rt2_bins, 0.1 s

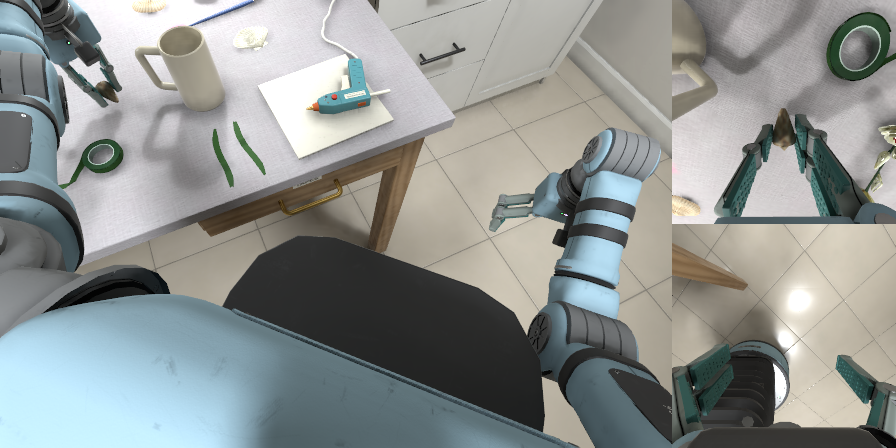R 454 -212 692, 0 0 -100, 0 -100 0, 120. L 406 608 797, 4 9 -100, -93 37 0, 27. Camera 77 22 1296, 40 15 -90, 36 -93 0

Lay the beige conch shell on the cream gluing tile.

0 128 128 128 128 128 128 0 128 128 129 128 128 128 203
